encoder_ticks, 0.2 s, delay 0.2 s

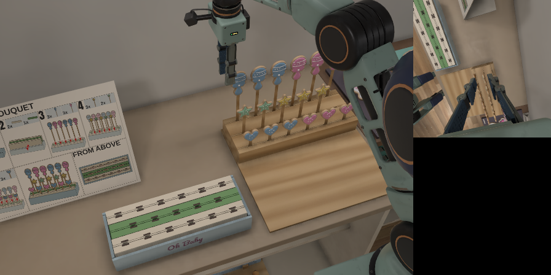R joints -12 42 3 61 -2 76 -75, 628 147 306, 0 0 -100, 100 0 0, 33. Torso joints 434. Base. Camera -210 452 1095, 62 -18 -76, -32 -95 -3
1908,2526,2083,2747,2022,2917,1196,33,434,0,0,2048

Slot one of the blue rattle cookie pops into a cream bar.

1959,2626,2078,2595,2016,2966,1137,22,434,0,0,2048
